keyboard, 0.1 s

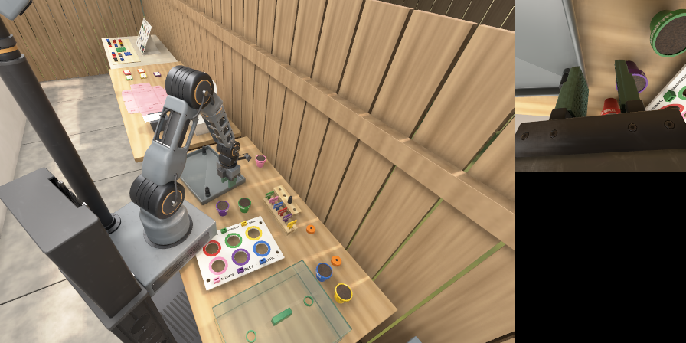R -80 776 779, -1 100 0, 74 1 -67, 34. Base. Camera 1691, 4 67 74, 100 -6 0

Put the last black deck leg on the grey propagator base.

> d28 f1 s2 e2
